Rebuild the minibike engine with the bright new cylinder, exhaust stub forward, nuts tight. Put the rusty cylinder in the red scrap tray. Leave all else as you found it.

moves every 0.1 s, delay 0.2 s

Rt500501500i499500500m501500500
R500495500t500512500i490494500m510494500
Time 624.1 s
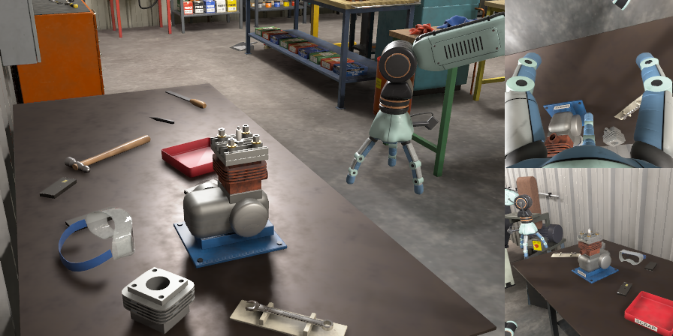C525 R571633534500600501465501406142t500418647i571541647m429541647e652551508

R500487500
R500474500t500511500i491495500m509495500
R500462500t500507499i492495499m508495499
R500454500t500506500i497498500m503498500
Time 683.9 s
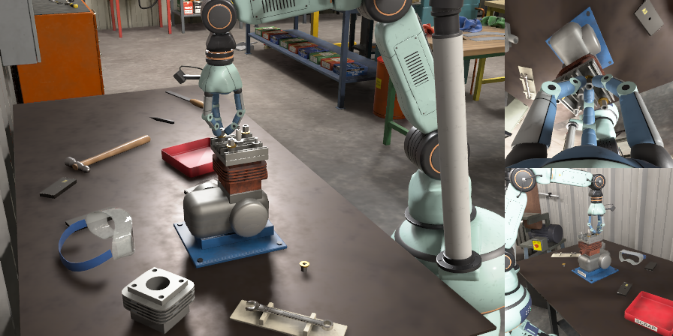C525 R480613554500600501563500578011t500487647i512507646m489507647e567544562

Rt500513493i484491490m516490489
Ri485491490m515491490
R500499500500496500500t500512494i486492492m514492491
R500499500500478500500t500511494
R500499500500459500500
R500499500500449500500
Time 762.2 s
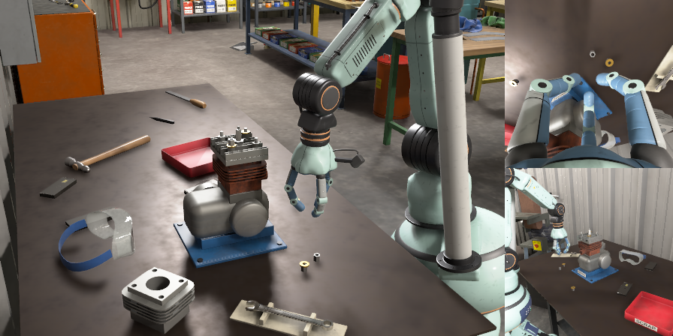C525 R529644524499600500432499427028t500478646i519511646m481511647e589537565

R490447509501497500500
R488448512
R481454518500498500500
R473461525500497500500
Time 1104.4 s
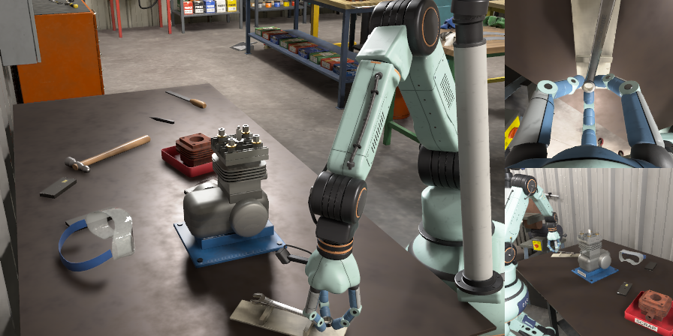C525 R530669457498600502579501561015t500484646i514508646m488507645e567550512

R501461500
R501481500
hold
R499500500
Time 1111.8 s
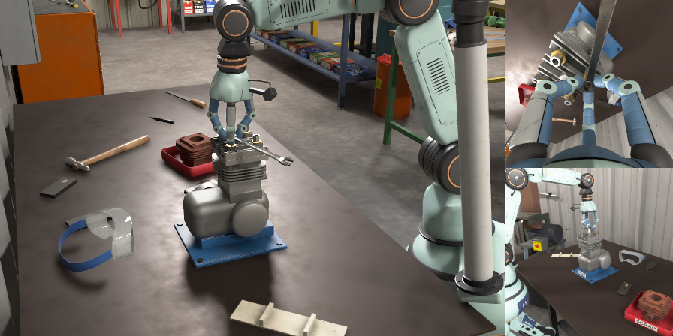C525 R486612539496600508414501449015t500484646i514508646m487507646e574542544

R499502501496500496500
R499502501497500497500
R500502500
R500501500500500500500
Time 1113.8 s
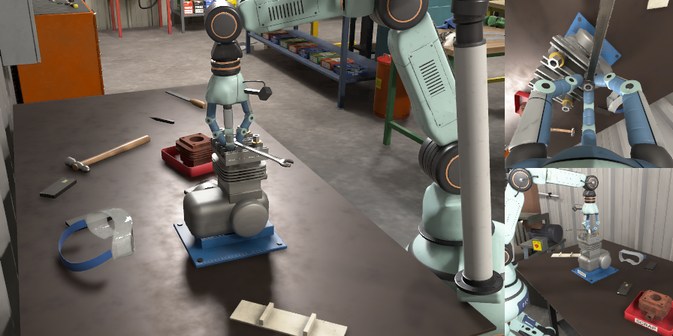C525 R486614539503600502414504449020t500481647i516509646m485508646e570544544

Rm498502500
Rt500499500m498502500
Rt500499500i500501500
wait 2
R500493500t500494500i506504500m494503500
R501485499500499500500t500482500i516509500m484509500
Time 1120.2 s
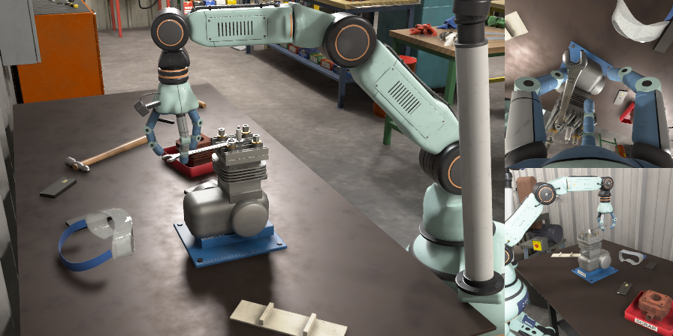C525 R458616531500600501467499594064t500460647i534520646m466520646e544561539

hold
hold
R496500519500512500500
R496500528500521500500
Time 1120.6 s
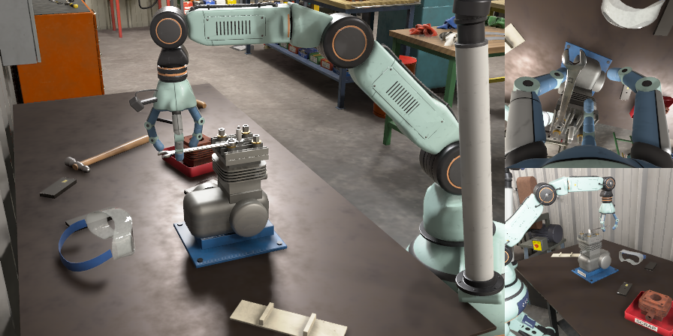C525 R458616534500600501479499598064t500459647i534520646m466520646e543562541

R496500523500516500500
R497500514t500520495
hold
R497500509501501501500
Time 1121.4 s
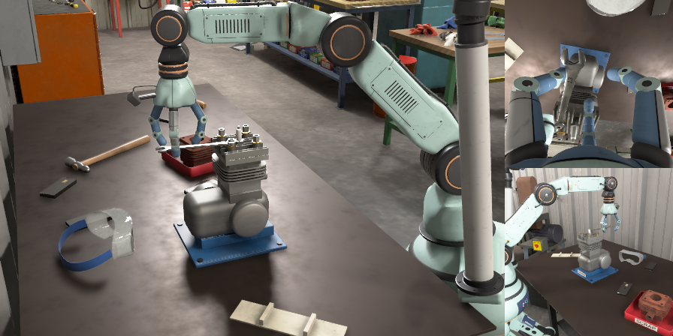C525 R457616540500600500498500600065t500459647i534520646m466520646e543562543

R501500528501520500500t500522494
R501499525501516500500
hold
hold
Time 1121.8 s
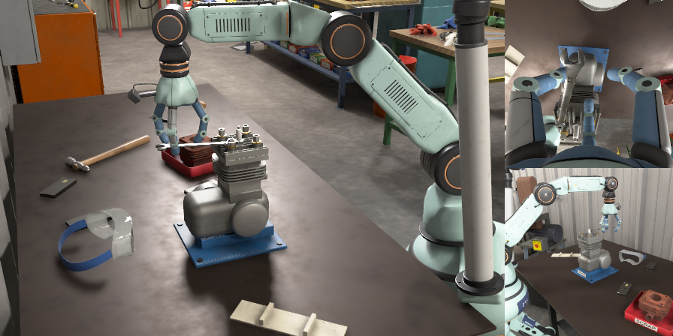C525 R458616545500600500516500599065t500459647i534520646m466520646e544561545

Rt500523494
R499500512500503501500
R502500520500512501500
R506500528501520500500
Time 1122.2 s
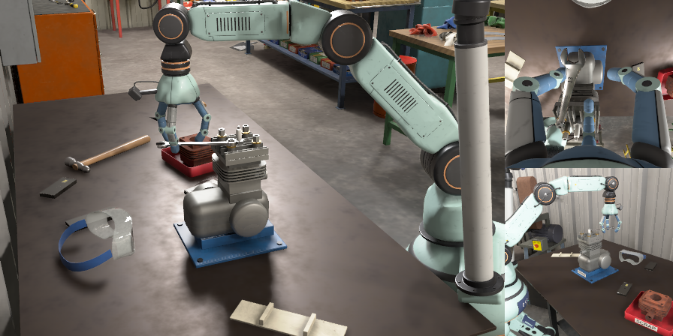C525 R458616545500600500518500598065t500459647i534520646m466520646e544561545

R505499525501516500500t500524493
hold
Rt500533492
Rt500535491
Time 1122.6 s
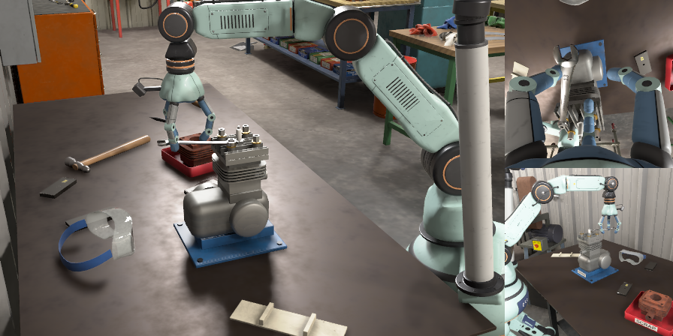C525 R460616549500600500535500594069t500452647i534520646m466520646e547559547

R499500516t500536490
Rt500537489
Rt500539489
R498500515501501500500t500518497i497498500m503498500
R495500507501493500500t500515497i487493497m513493497
R492500499501485500500t500520495i478487492m522487492
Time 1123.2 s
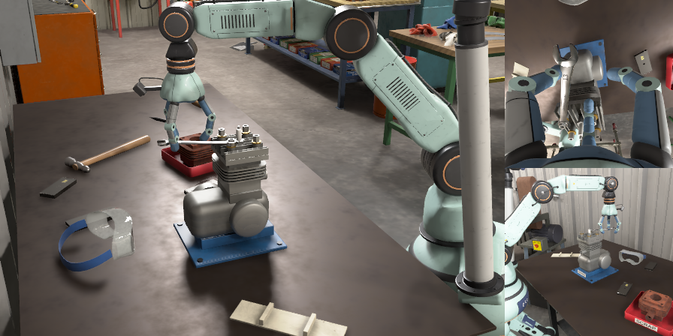C525 R460616549500600500535500594069t500452647i534520646m466520646e547559547

R492500490500481500500t500525494i476486490m524486490
R494500486500482500500t500506500i512507503m488507503
R497500492500489501500i520512506m480512506
R499499498t500494502
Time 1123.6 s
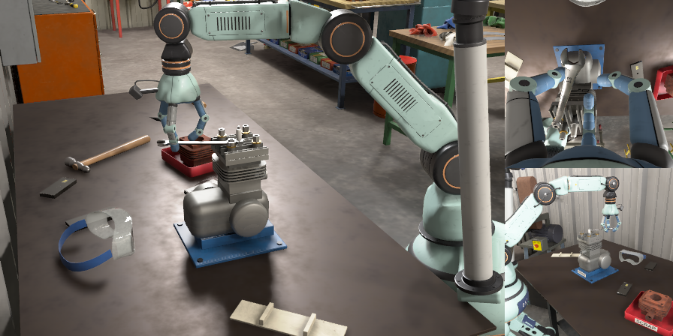C525 R458616547500600501515499599036t500460645i516509640m484509641e544561545

Rt500495501
Rt500498500
hold
hold
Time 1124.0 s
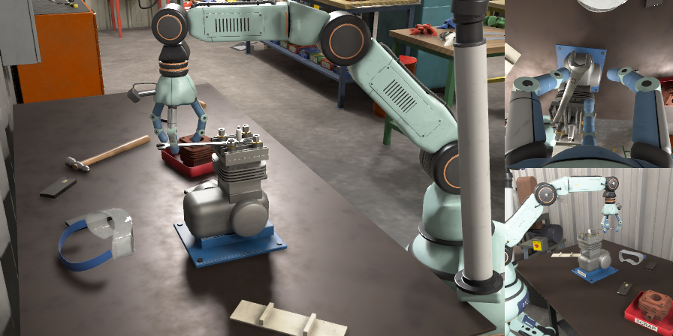C525 R457616544499600501506499600065t500459647i535520646m465520646e544561544

R500498501
R500492500
R501485500t500506500i495497500m505497500
R505482499500501499500t500512500i490494500m510494500
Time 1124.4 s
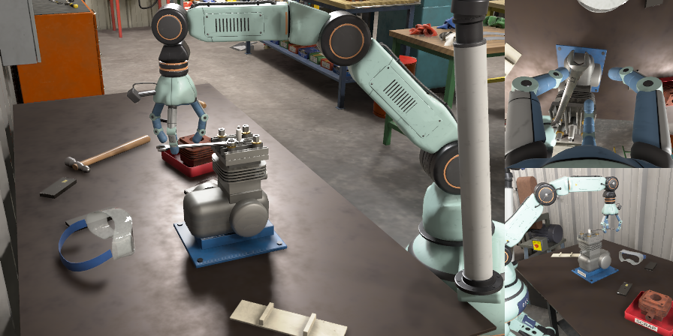C525 R457616544499600501506500600068t500458646i536521646m464521646e544561544

R510483498500502498500t500512500i490494500m510494500
R514489498500503498500t500512500i490494500m510494500
R517496498501503497500t500508500i493496500m507496500
R518499497501504497500t500508497i490494496m510494496
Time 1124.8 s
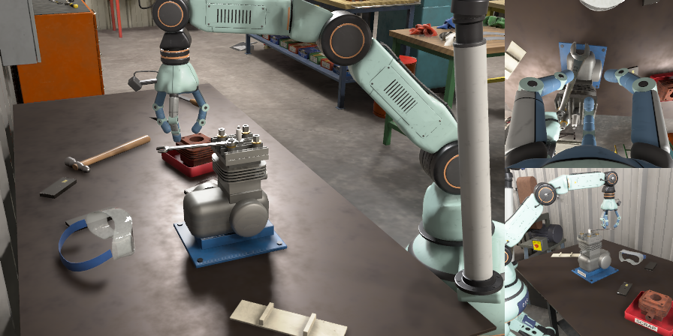C525 R459609544500600500507500600050t500468646i529517647m471517647e544561544

R518499497500504497500t500504500i497498500m503498500
R517499497500504497500t500506498i492495497m508495497
R517499497500504497500t500516493i481489490m519489490
R518500497500504497500t500502499i496498499m504498499
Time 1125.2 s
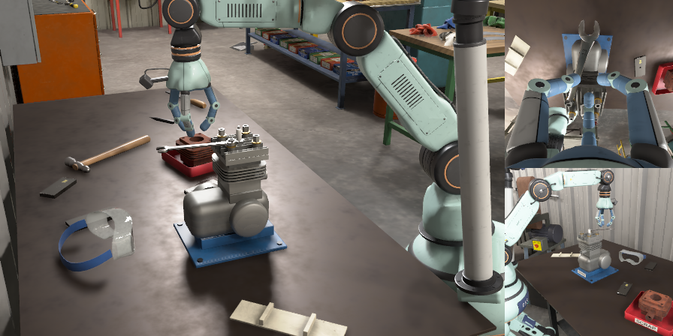C525 R467608542504600501513499599029t500477645i519511645m481511645e550556544

R518499497501503498500t500510496i487493494m513493494
R518499497501503498500t500490506i511507507m489507507
R517499497500504497500t500493504
R517499498500504497500
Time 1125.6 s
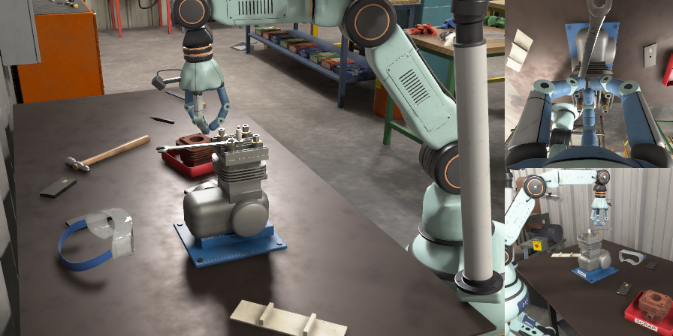C525 R474608541508600501518497598009t500485642i509505641m491506641e556551544

R517500498501504497500
R516499497501503498500
R513500497500502498500i501500500m499500500
R508500499500502499500
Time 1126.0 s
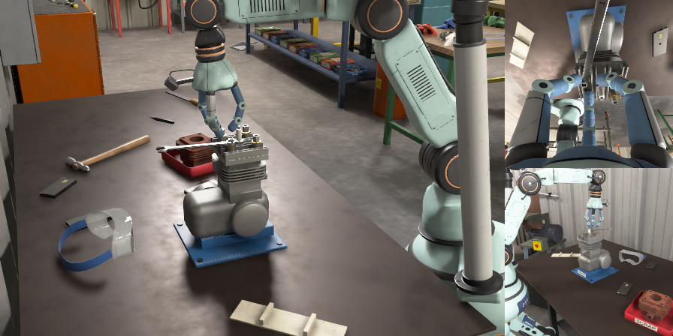C525 R483607540512599502524496597027t500479646i518511647m482511647e563547544

R502500500
hold
hold
hold
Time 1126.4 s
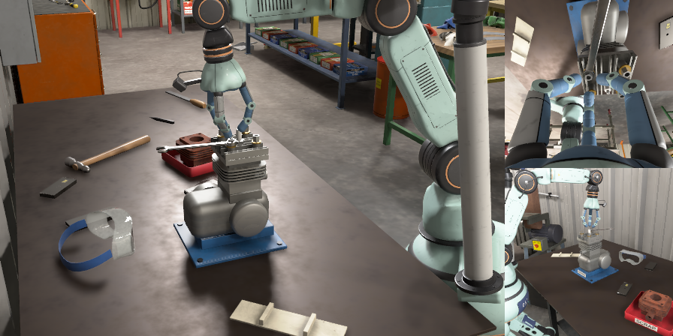C525 R486607539513599501526495596028t500478647i519511647m481511647e564547544

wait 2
R501505500500499500500
R501511500500498500500
R500513500
R500512500
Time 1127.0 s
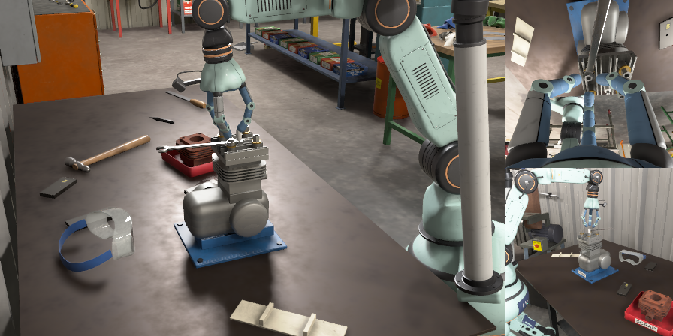C525 R486609539513599501525495597028t500478646i519511647m481511647e564546544

R500511500
R500509500
R500505500
hold
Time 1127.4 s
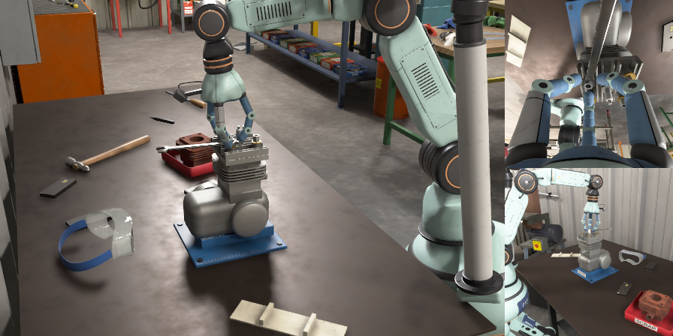C525 R486614539513599502525495597028t500478646i519511647m481511647e564547544

hold
Rt500505500i496498500m504497500
hold
Rt500505500i496498500m504498500
Rt500501500i495497500m505498500
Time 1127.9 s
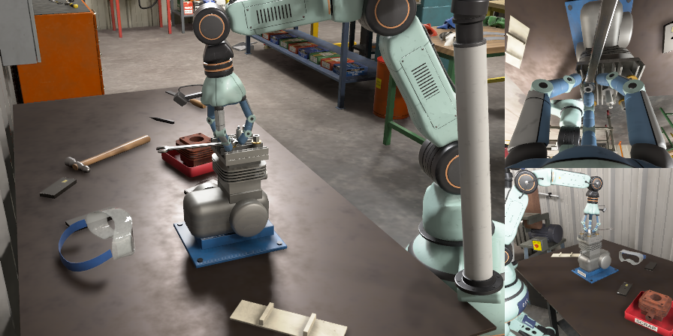C525 R486615539513599502525495597024t500480647i518510647m482510647e564547544

Rt500499500m505498500
Rt500501499i499499499m501499499
R500501500t500507497i493496496m506496496
Rt500513494i487492492m512493492
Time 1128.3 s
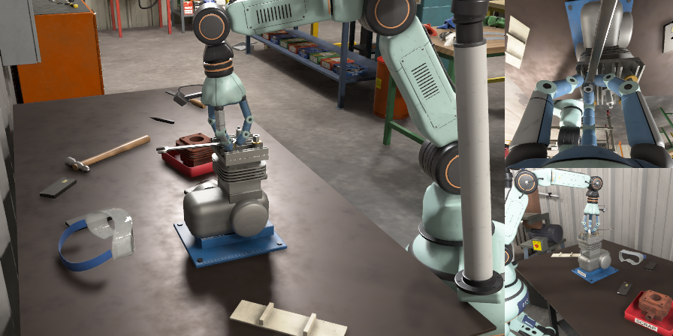C525 R486615539513599502525495597019t500481647i515509647m486508647e564547544

Rt500516493i482490489m517490489
Rm516490490
Ri484489490
hold
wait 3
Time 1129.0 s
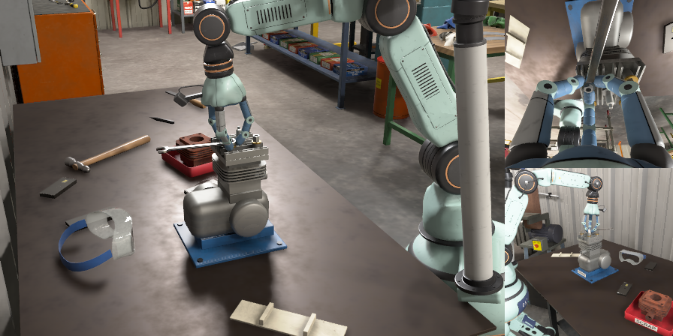C525 R486615539513599502524495597015t500484646i513508646m488508645e564547544

R500499500500500502500
R501499500500500506500
R501498500499500510500m514489491
R502498500499500512500
R502497500499500511500
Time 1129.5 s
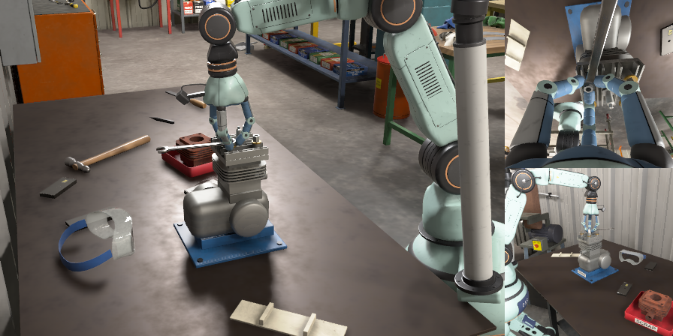C525 R486615539507600501525497597015t500484646i513508646m488508645e567545544

R501496500499500508500
R500496500
R500498500
hold
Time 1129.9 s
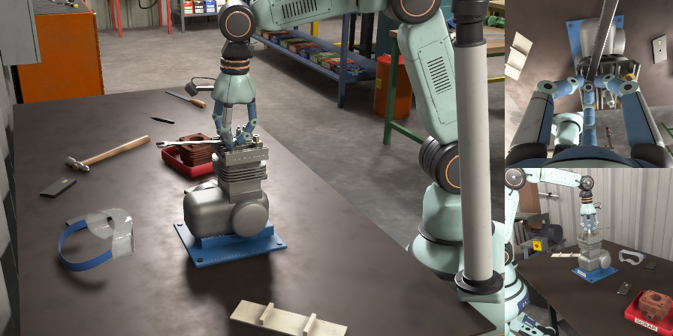C525 R486614539493600500524502597015t500484646i513508646m488507645e576541545

Ri484488490m513490493
hold
hold
R500496500
R500491500
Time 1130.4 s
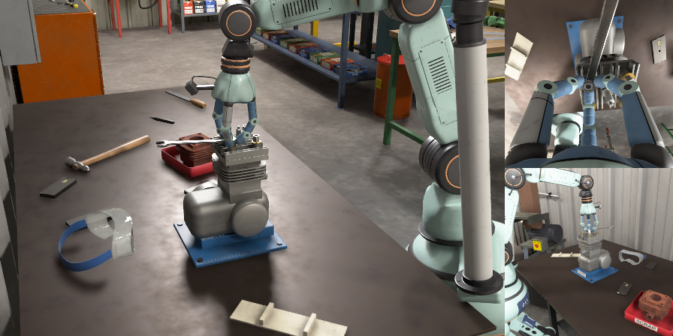C525 R486614539493600500524502597015t500484646i513508646m488507645e577541546

R500486500500500501500
R500485501500502501500
R504487505499512500500
R508491510499524498500
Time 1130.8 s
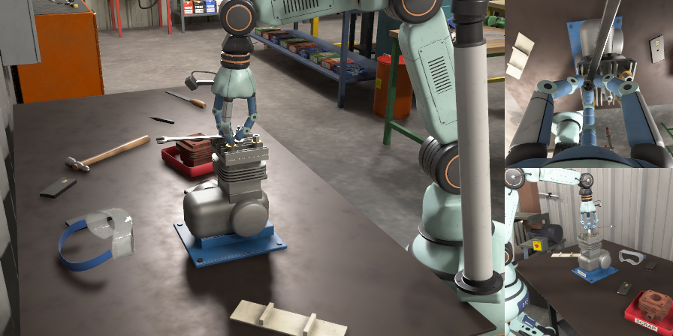C525 R486609539493600500525502597015t500483647i513508646m488506645e577541546

R511495515499534498500t500515492i485488490
R512498517498541498500
R513499517499540498500
R512500515500535498500
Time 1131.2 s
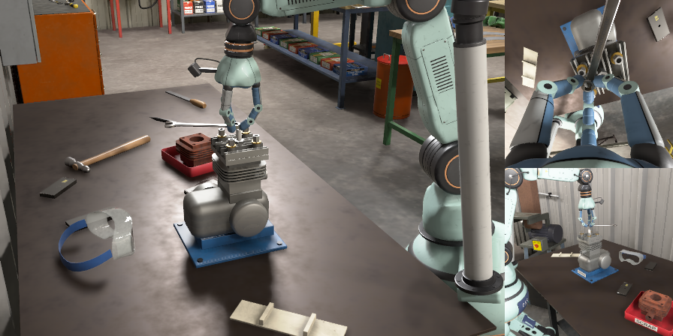C525 R490606544495600500561503579015t500483647i513508646m488506645e581540547

R509500511500527499500
R505500507500517499500i486487490m512492493
R502499503500508499500
hold
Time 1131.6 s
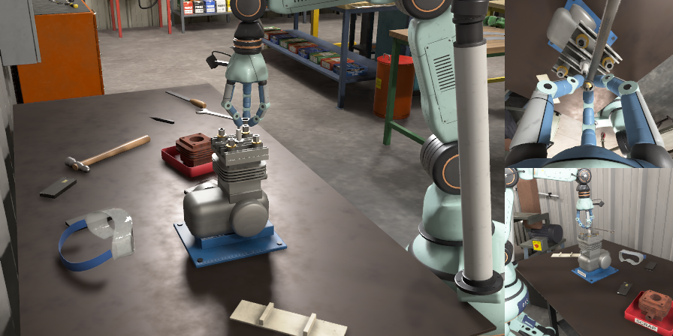C525 R495606549497600501589502545015t500483647i513508646m488506645e583539547

R500500500
hold
hold
hold
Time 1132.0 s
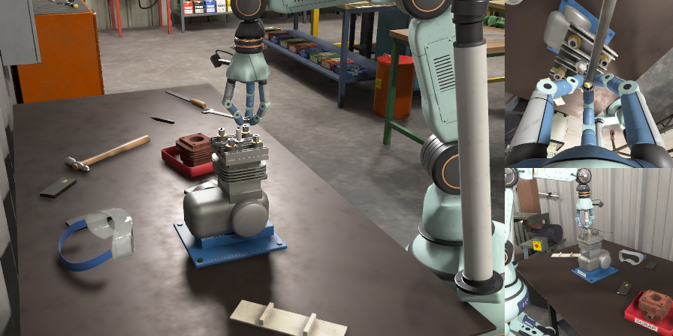C525 R495606550498600501592501539015t500483647i514507646m488506645e583539547

hold
R499500505500500501500
R499501510500500502500i485487490m511492494
R498503516499500503500
R497504519499499503500
R497505518
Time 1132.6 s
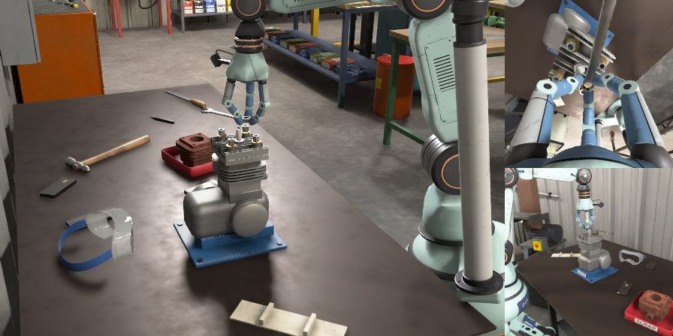C525 R495607553496600500592503539015t500483647i514507646m488506645e584539548

R498506514500499502500
R499507507
R500507502t501516492m510492495
R500504500
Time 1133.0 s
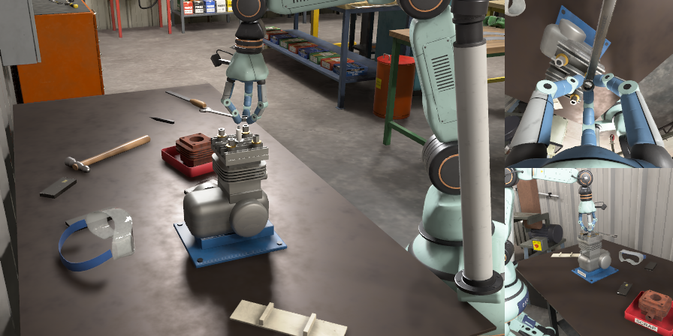C525 R494609560494600499592506540015t500483647i514507646m488506645e583539548

hold
hold
hold
hold
